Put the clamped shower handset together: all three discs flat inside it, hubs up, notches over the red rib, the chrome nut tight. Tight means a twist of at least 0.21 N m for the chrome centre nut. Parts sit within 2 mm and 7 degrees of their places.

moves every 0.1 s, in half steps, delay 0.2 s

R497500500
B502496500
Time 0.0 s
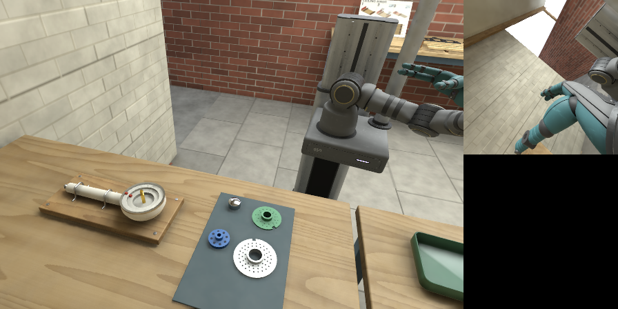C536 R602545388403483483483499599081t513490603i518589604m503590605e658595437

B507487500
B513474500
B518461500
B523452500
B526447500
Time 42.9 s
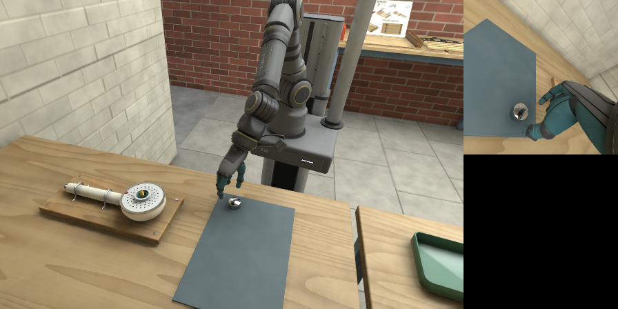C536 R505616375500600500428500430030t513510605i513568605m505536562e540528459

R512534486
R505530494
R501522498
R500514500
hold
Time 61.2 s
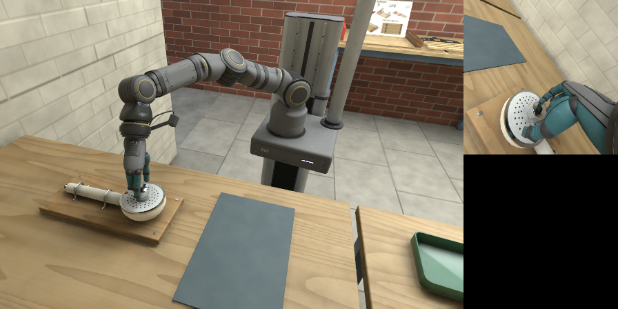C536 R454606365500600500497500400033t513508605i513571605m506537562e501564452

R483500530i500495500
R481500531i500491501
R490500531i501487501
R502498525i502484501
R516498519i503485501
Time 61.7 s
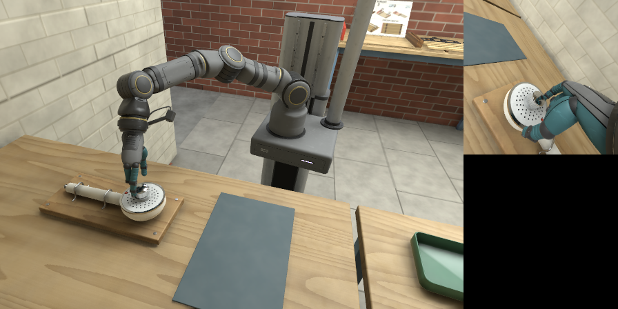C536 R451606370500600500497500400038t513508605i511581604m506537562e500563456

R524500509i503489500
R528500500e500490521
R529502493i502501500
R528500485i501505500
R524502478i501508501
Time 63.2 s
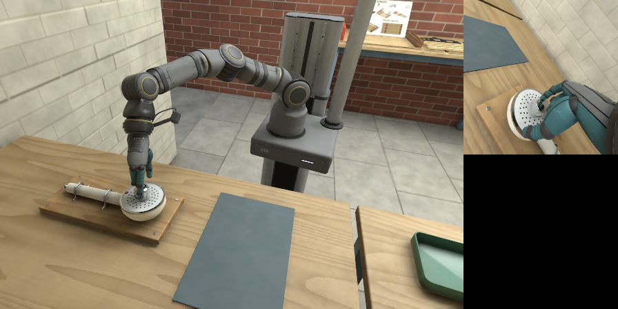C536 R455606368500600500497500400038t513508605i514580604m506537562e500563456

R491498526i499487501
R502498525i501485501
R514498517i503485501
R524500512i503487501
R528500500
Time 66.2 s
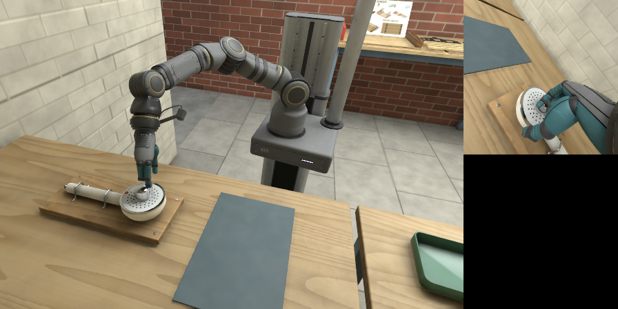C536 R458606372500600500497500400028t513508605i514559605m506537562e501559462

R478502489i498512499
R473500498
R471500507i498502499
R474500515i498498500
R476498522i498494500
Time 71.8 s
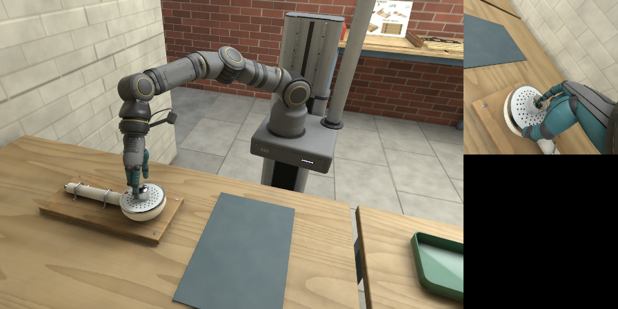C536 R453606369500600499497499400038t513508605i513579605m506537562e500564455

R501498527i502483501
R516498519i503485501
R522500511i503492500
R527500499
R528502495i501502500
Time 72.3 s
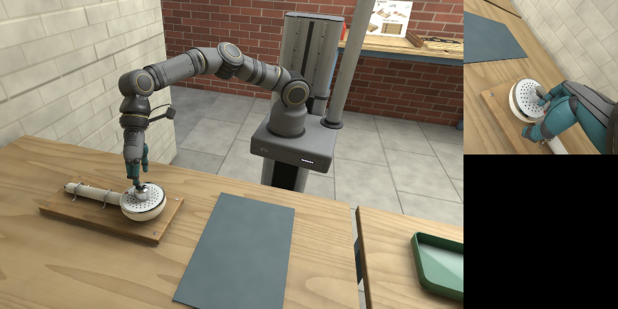C536 R452606374500600499496499400030t513508605i512564605m506537562e499562460

R525500508i501505500
R524502521i501509501
R527500505i500508501
R535498474i499505500
R525498445
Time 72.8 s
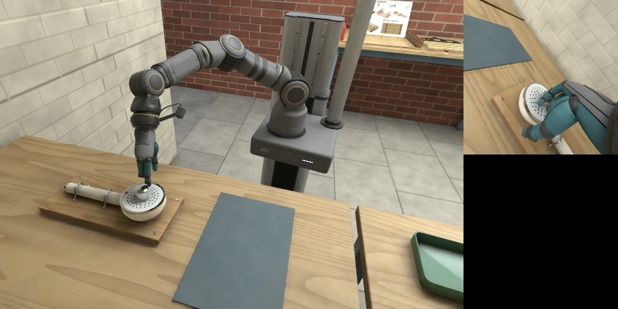C536 R457606376500600500497500400031t513508605i514567605m506537562e500558466

R503500434
R471500441
R452502454
R460502477
R479502490
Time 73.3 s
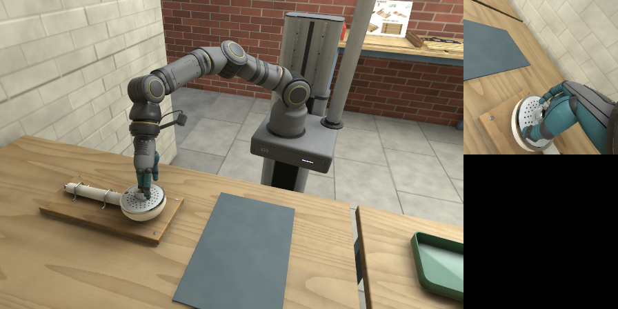C536 R458606365501600500497500400033t513508605i513570605m506537562e501560457

hold
hold
hold
Rt500505500i500494500
hold
hold
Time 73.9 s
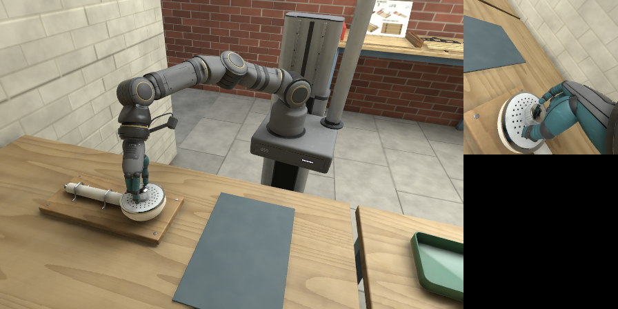C536 R454607363500600500497500400033t513508605i513570605m506537562e502566449

Rt500504500i500495500
Rt500504500i500496500
R500500500t500504500i500496500
Rt500505500i500496500
Rt500505500i500496500
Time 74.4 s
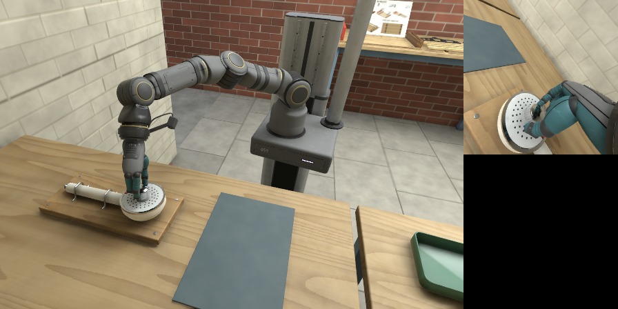C536 R454607363500600500497500400022t513514605i513562605m506537562e502566450

Rt500505500i500496500
R500500500502504501500t500505500i500501500
R500500500502524501500t500505499i500496499
R500498500500548500500t501516495i502484495m500500498e507458529
R500498500500564500500t503527490i504473490m500500497
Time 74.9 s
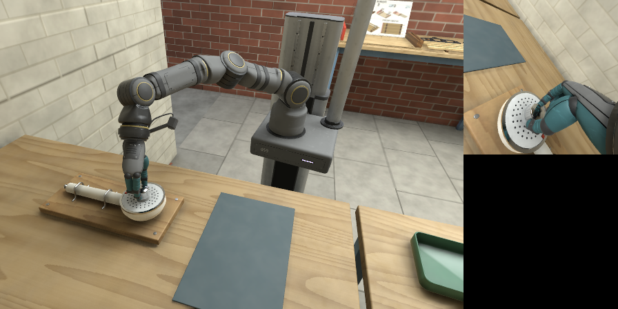C536 R454607363500600500495500400016t513519605i513560605m506537562e502565450

R500498500499568502500t504530488i504471488
R500498500499568502500t505530488i504471488m500500497
R500498500497570500500m500500497
R500498500498570499500
R499498502500570500500t509529488m500500497
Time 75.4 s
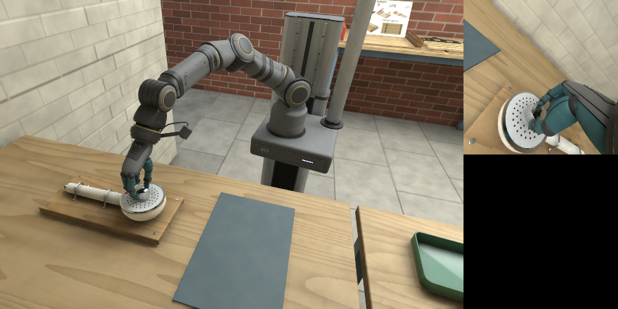C536 R454607363500600500449500414013t509521604i515557605m506537558e506554453

R499498502500570500500
R499498502500570500500t513529489m500500498
R499498502500572500500m500500498
R499498502500572500500e521518453
R499498502502572501500t516530488m500501498
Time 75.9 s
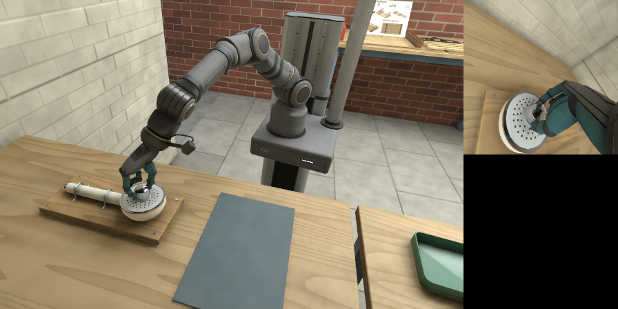C536 R454607363500600499412500452012t506522604i517557605m506537555e516547445

R499498502500572500500
R499498504500572500500t520530488
R504496495500566500500
R505498491500546500500
R505498491t521530487
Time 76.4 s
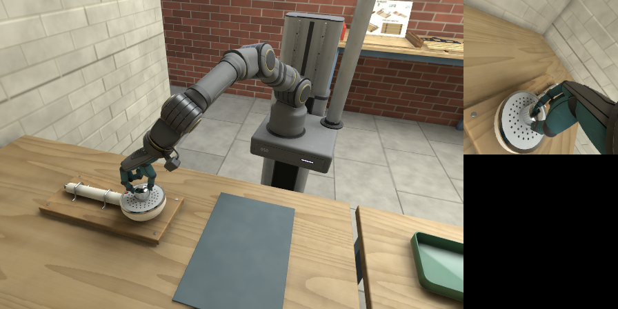C536 R453607364500600500400500506012t505522604i516554605m506538553e520554434

hold
Rt512530488i503473487
hold
R498502496500500500500
hold
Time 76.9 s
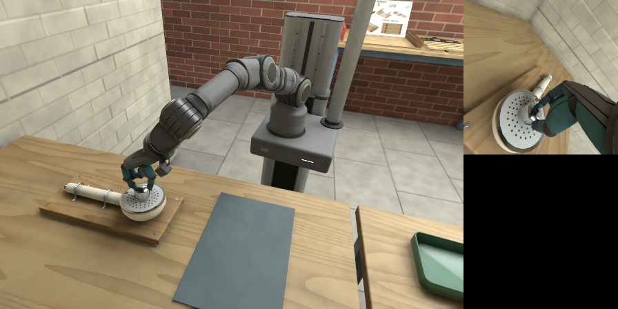C536 R453607365499600500402499521008t504525603i513552604m506538553e521560429

hold
Rt509513495i504479489
Rt507506498i504481490
R501498498500500500500t507506498i504480490
R501500498t507507497i504479489
Rt507508496
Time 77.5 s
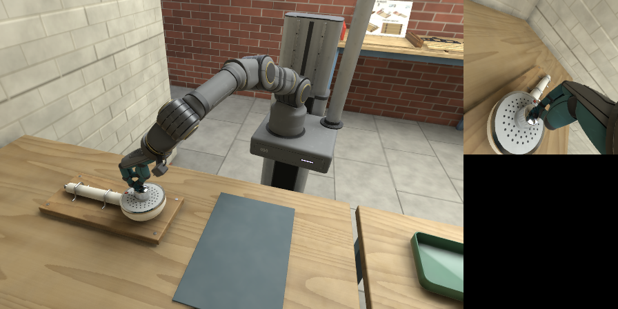C536 R452607366498600501402498522000t508546596i514545602m506538552e521560429

Rt507508495i505482490
Rt506508494
R503498500500500500500i505483491
hold
Ri506484491
Rt506508494i506485492
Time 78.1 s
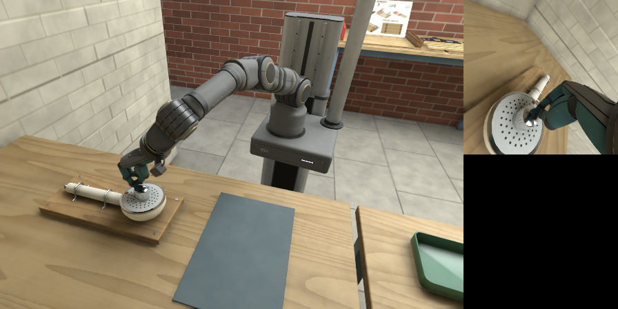C536 R451607367498600501403497523000t507546596i515540602m506538552e520560429

Rt505508494
Rt505507494i506486493
Rt503497499i504497499m500500502
Rt500479504i502518506m500499505
Rt501465505i501533506m500497508
Rt501466505i499534504m500498507
Rt502470504i498521501m500500505
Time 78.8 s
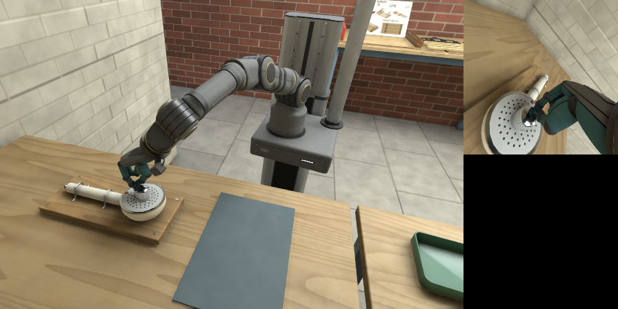C536 R451607367497600502403497524000t508537596i519546606m506537555e520560429

Rt506477502i498507499
Rt506490502i498500499
Rt503500502i498499499
Rt501506501i498501498
Rt500506501
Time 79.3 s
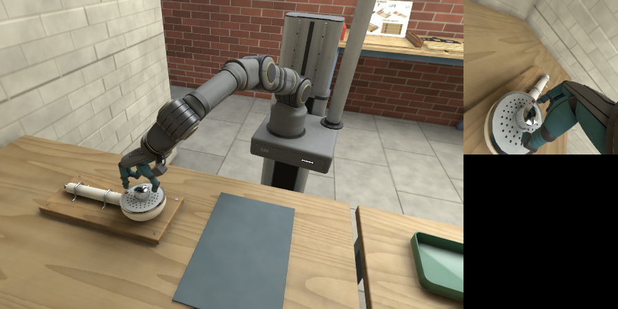C536 R451607367498600501403497523040t512500602i515570608m506537562e521560429

hold
hold
Rt501502501i499500499
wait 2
R501498498
R507484488498496496500
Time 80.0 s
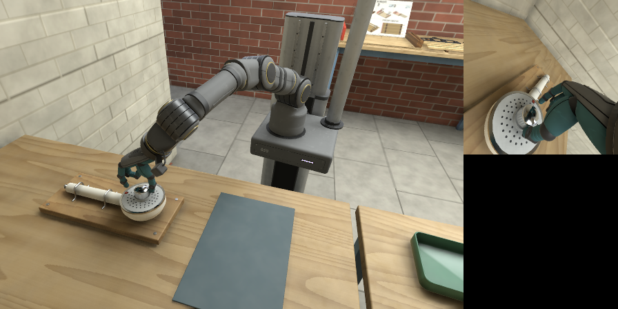C536 R451607367498600501403497523033t513508604i513571606m506537562e520560429

R516470477494494495500
R517458480482496500500
R511456493469498505500
R502456510461500509500
R499458520457500508500
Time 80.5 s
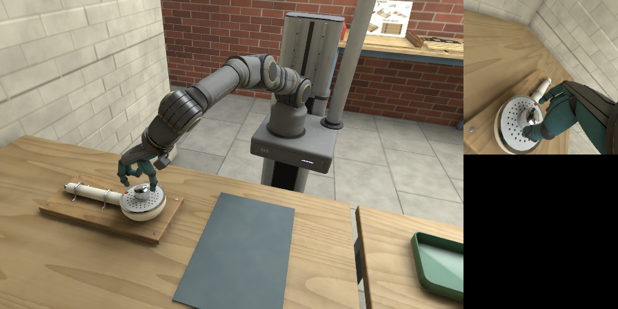C536 R454602363499600495402500521033t513508605i513571606m506537562e521559429

R498462527457500508500
R497466534457500508500
R496470539457502508500
R495472540457502508500
R494474542458500506500
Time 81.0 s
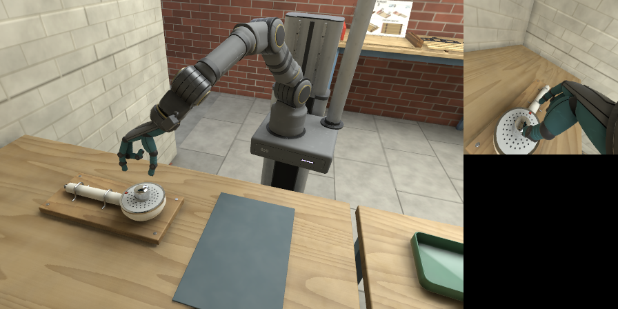C536 R453593367492592462402500521033t513508605i513571606m506537562e526540445

R494476542460500508500
R495476540462500508500
R495478537468500507500
R497484526479500503500
hold
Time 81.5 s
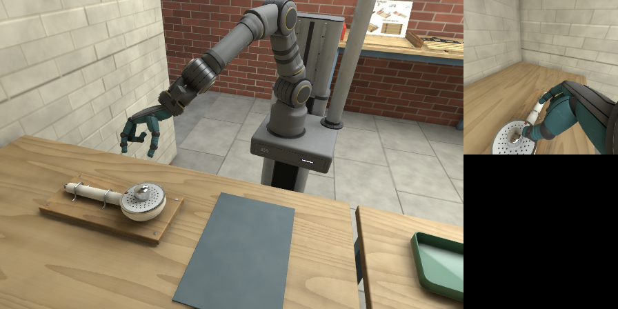C536 R452587375486575435402500521033t513508605i513571606m506537562e534530457

hold
hold
R498504493508486499500t500502500i500498500
R497506487514472499500t500504500i500496500
R497508485517464499500t500501500i500499500
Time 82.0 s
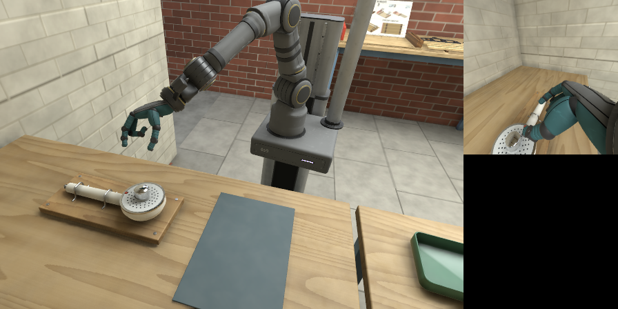C536 R452585378486570430402501521033t513508605i513571606m506537562e537529459

R499508483517462499500t500509499i500492499
R499506483518460500500t500501500i500499500
R499506483518460500500t500509499i501491499
R499506483517460501500t500498500i500502500
R499506483517460504500e443534518
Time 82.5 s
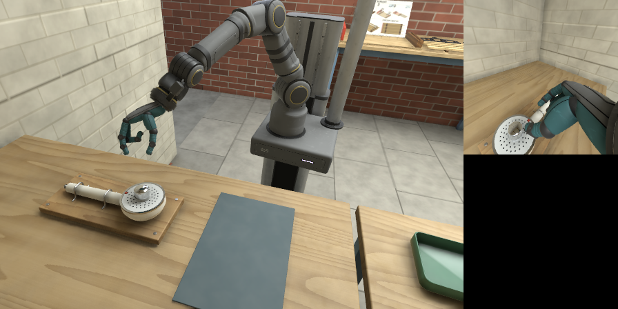C536 R452587374505580440400501493024t513514604i513565605m506537562e528532463

R499506483516460506500
R499508483516460506500
R500508484516460506500
R501510483518460507500
R501508483516460509500
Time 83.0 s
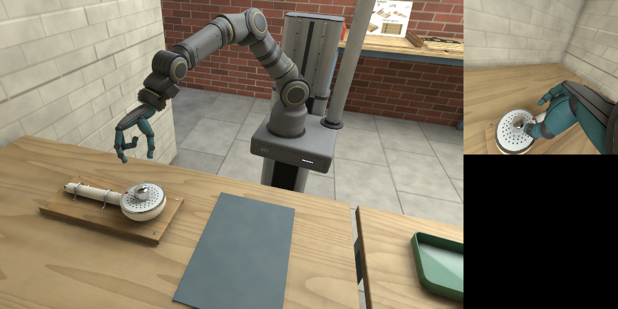C536 R452589371519587455407500463026t513513604i513566605m506537562e516539466

R501510483515460510500
R501510483514460512500
R501510483514462512500
R503510484512462513500
R503512484512462513500
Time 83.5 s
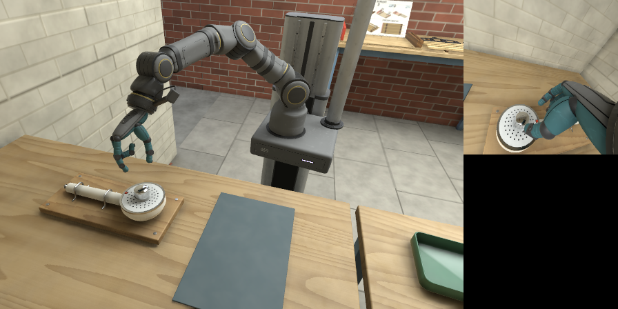C536 R453591368523593473423500436026t513513604i513566605m506537562e508548463

R504512485511460515500
R503512487511460515500
R503514487511460515500
R502514488508462515500
R502516491507462516500
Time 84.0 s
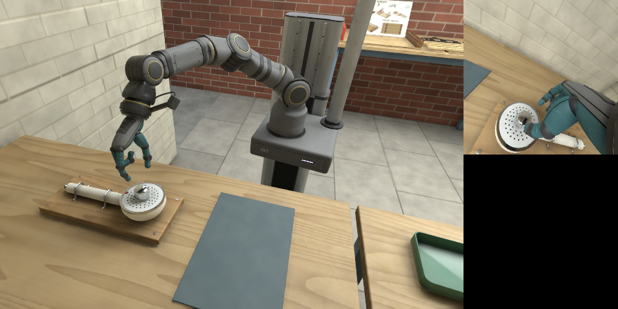C536 R453594365518598489447500415026t513513604i513566605m506537562e504555457

R504514493506462518500
R505516494506462518500
R502516494504462517500
R501516496503464515500
R504516495503470513500
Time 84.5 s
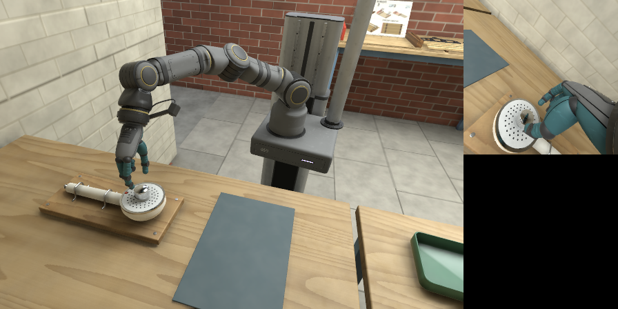C536 R454598364507600498474500403026t513513604i513566605m506537562e503561451

R503524497502482510500
R501532498502492504500
R500534500
R499530502
R499518502
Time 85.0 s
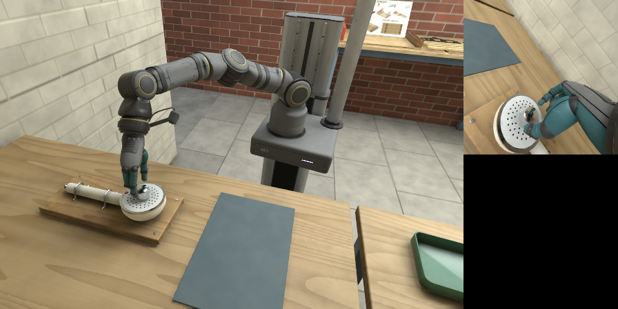C536 R454604363500600500491500400026t513513604i513566605m506537562e502564450

hold
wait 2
R501498498t500503500i500497500
Rt500505500i500495500
Rt500505500
Rt500504500i500495500
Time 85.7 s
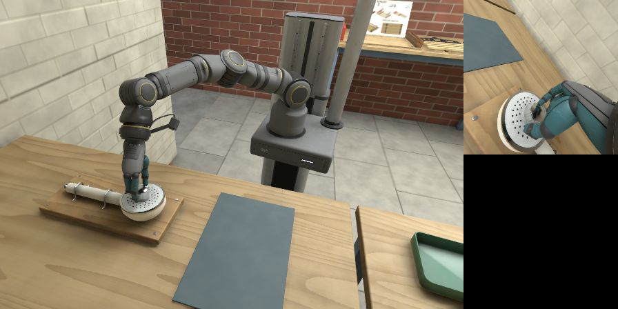C536 R454607363500600500491500400026t513513604i513566605m506537562e502565451

Rt500504500i500495500
hold
Rt500501500i500495500
R500498500500502500500t500509498i501490498
R500498500500510500500t502521494i503480493m500500497e500496513
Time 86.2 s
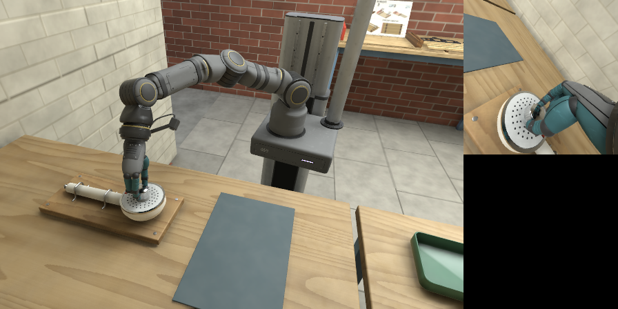C536 R454607363500600500491500400017t513518604i513559605m506537562e502565450

R502498501500518500500t503530489i505472488
R502498501500524500500
R500498500500528500500t505530489i505472488m500500497
R499498502499530502500
R499498502499530502500t508530489m500500497
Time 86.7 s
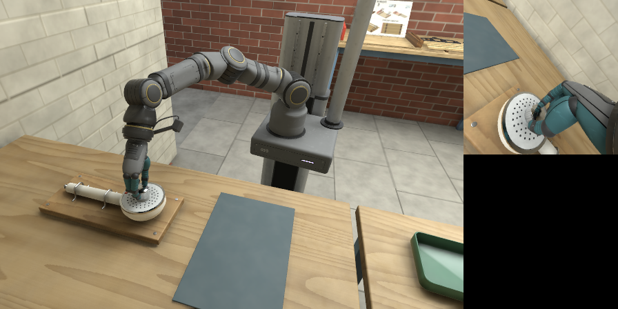C536 R454607363500600500481500402014t509520604i512557605m506537559e502563453

R497498503500528500500
R496498502500528500500t512531488m500500497
R495498503500530500500
R499498502500530500500
R504498498500528500500t510529489m500501498
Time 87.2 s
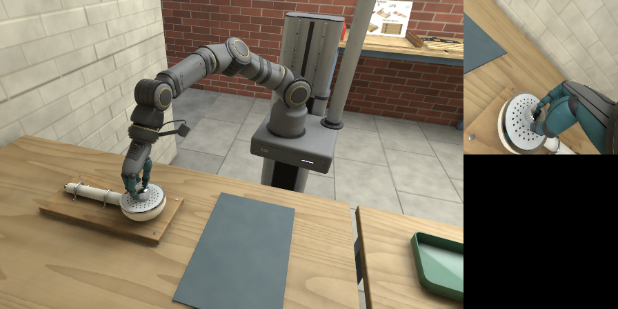C536 R454607363500600500460500408013t508521604i512556605m506537555e504557454

R507498498500528500500
R505498497500528500500
R507498498500528500500
R505498497500528500500
R505498497500528500500t514529489
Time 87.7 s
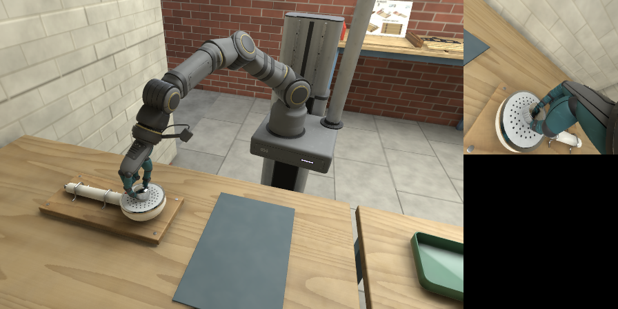C536 R453607363500600500441500419012t507522603i512556605m506538553e508552453

R507498498500520500500
hold
Rt517528489i505474489
hold
Rt518528488
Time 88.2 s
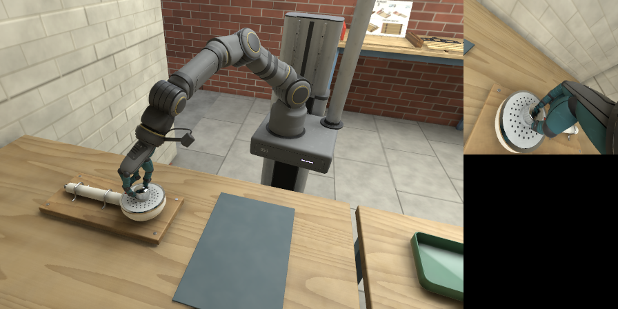C536 R453607363499600500430499429012t505522603i513556605m506538553e511550450

R508498496501504498500
R507498495501512498500
R507498495501520498500t519528488
R512498489498526499500
R514498486498528499500
R514496486t505525490i504476489
Rt505528489i505474488
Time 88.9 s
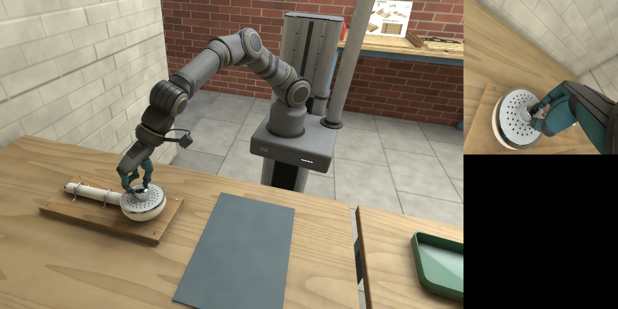C536 R452607365499600501423500437008t510524603i513552604m506538553e513549449

R514496483498502499500
R516496484
Ri505474487
R519498490t507507498i505476488
R510494498t506496503i503486494m500500502
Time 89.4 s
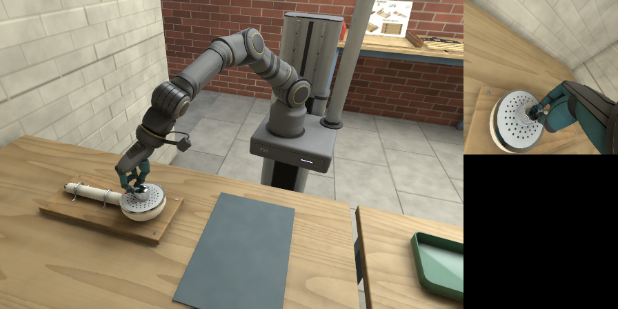C536 R451607364499600500417499444000t508545596i514548604m506538552e514549447

R499490504498498499500t503477508i500506501m499499506
R492482509491504492500t501466508i499521501
R490470515479512485500t501462507i497524501e487496531
R491464516470516483500t505460504i498518501m500500503e488488539
R487466518469518481500t507475500m500500504
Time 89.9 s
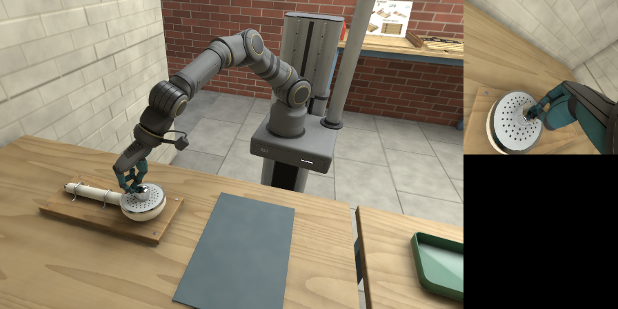C536 R450606365501600498417500444000t508538599i514553605m505537557e513549448

R489468519467518483500t503494500m500500504
R489466522467518483500t500504501
R489466525466518484500t499507501
R489468525466518484500
R489470525465518486500
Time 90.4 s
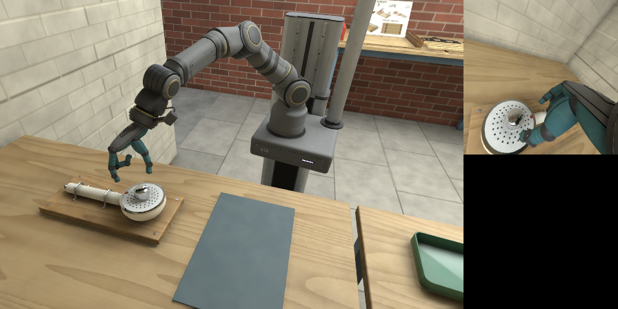C536 R448598368512596473410499457038t513503604i512571606m505537562e512545457

R489470525465518486500
R492470525463518488500t500501500
R492470525465518489500
R492472525468516491500
R492472522474514494500
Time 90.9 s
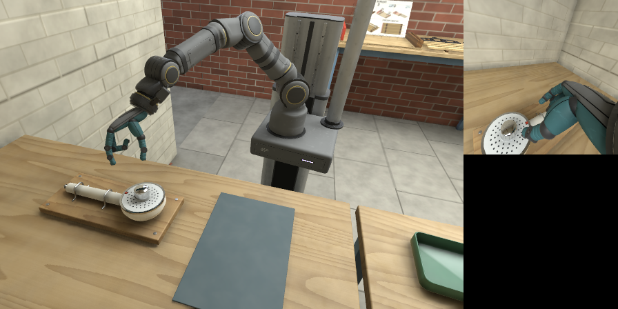C536 R446591373516583446405500470034t513507605i512571606m505537562e513541467

R496480515483508496500
hold
R499498502
hold
hold
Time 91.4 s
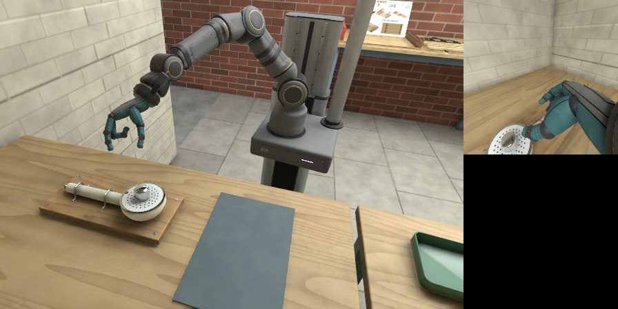C536 R445585377514571431402499479033t513508605i512571606m505537562e515539474

hold
hold
hold
R501500498
hold
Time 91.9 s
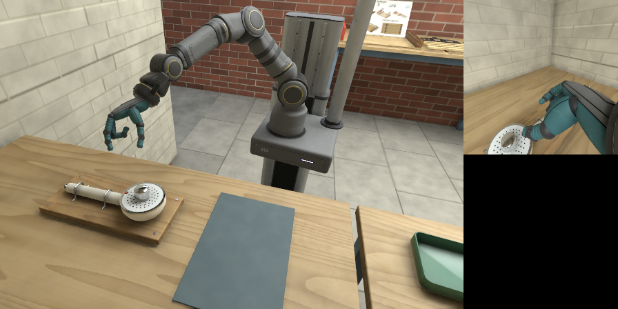C536 R445585377515571431402500479033t513508605i512571606m505537562e514539474

hold
hold
hold
hold
hold
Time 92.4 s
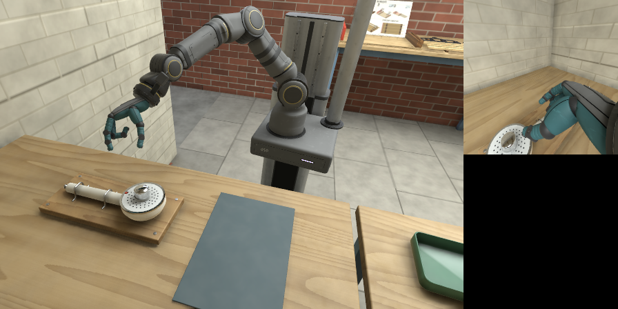C536 R445585377515571431402500479033t513508605i512571606m505537562e514539474

done
